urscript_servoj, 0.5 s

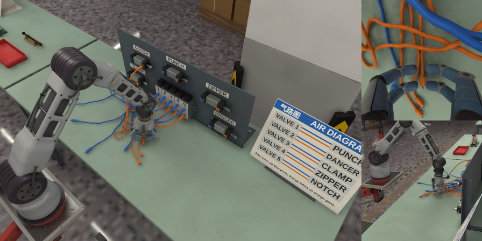R joints 6 39 109 9 38 35, 793 -28 16, -9 10 -99, 66 -74 -14, 15, tips 18 -15 130, 18 15 130, -18 15 130, -18 -15 131. Torso joints 402. Base. Camera 278 -740 1089, 50 45 -74, 65 -76 -2
servoj([0.1005, 0.6894, 1.8963, 0.1530, 0.6642, 0.6183])
rq_move(225)
set_thumb([0.018, -0.015, 0.130])
set_index([0.018, 0.015, 0.130])
set_middle([-0.018, 0.015, 0.130])
set_ring([-0.018, -0.015, 0.131])
set_torso([0.402])
set_base([0.000, 0.000, 0.0000])

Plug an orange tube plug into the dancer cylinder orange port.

servoj([0.1026, 0.7191, 1.8861, 0.1417, 0.6423, 0.5887])
set_thumb([0.018, -0.016, 0.131])
set_index([0.018, 0.016, 0.130])
set_middle([-0.018, 0.016, 0.130])
